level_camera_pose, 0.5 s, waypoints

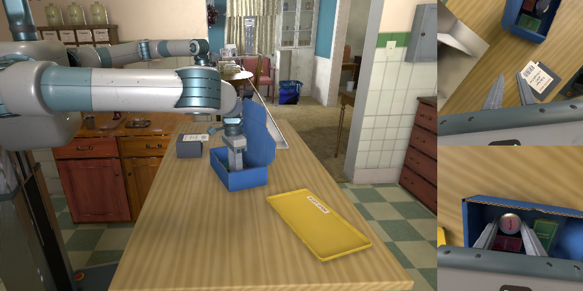R 49 501 910, 5 100 2, -32 0 95, 53. L -39 316 1221, 19 97 -17, -67 0 -74, 30. Base. Camera 523, -1 39 92, 100 3 0
R512625478505600502468500595053 L490579555519597483433500426030 B500500500

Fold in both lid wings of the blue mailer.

R512626478505600502468500595068
